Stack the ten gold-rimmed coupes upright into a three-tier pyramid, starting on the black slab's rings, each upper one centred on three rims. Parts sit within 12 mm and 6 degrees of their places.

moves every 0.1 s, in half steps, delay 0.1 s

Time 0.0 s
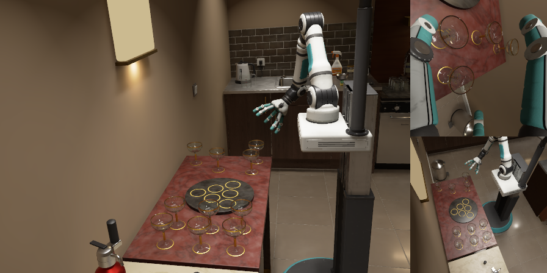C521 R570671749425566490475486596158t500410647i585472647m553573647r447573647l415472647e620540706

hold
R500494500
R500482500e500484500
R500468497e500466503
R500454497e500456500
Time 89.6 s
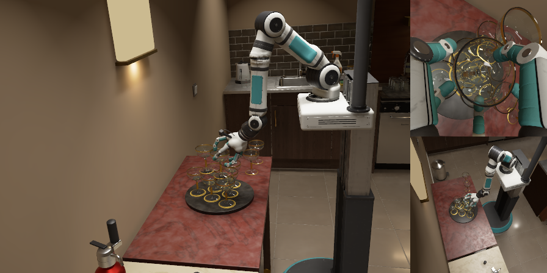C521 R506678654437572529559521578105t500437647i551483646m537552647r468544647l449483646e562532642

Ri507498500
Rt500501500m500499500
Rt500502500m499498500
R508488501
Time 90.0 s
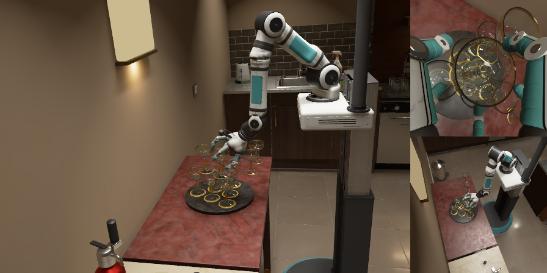C521 R506678654437572529559521578115t500434646i560481647m539555647r462551646l440480647e562532642

R518470501500502500500m498498500
R531448506499506498500m499498500
R542430517498512497500
R544426539496516495500
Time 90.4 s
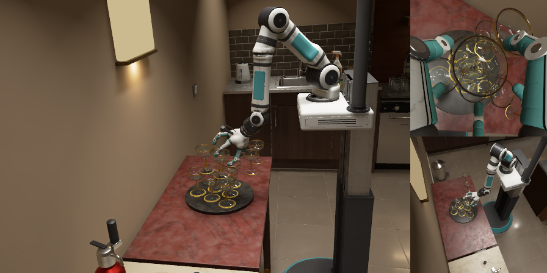C521 R510670655438573530562521576112t500436646i560481647m538552647r462551646l440480647e573523645

R537434560497522493500
R527452578497526493500
R517474592496526495500
R512496598498522497500
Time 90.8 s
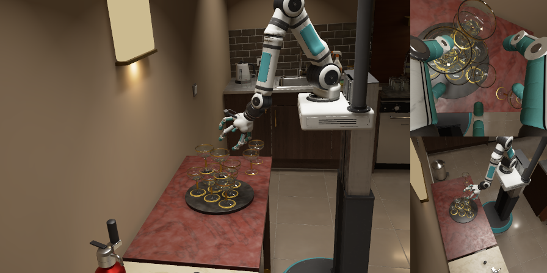C521 R518657669447576538574520564112t500436646i560481647m538552647r462551646l440480647e585514655

R510514599500518497500
R515524598500516497500
R521530596499512498500
R527532594500510500500
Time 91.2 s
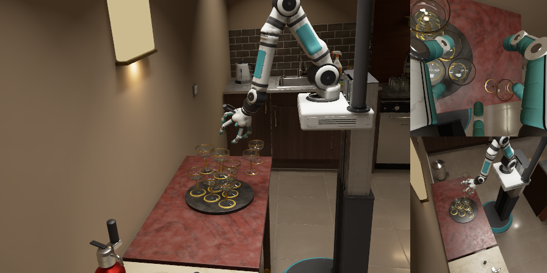C521 R520661691454578543583519553112t500436646i560481647m538552647r462551646l440480647e580516665

R532534592500508500500
R537534588500506500500
R543532589500506500500
R547530585
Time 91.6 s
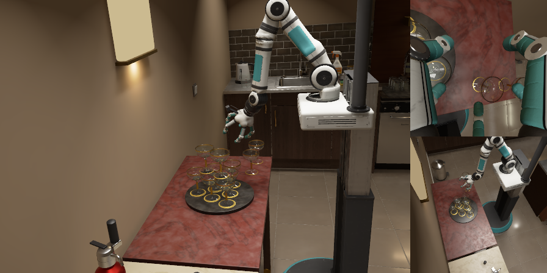C521 R527669710457578545585519548112t500436646i560481647m538552647r462551646l440480647e574521679

R552528584500502500500
R558528582500502500500
R559526581
R561526577
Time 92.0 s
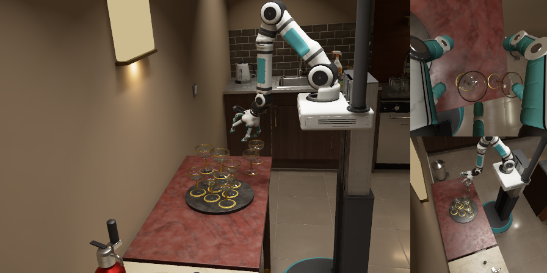C521 R538676729458579545586519547112t500436646i560481647m538552647r462551646l440480647e576526697

R563526575
R564528574
R566530573503502500500
R562532571504502502500
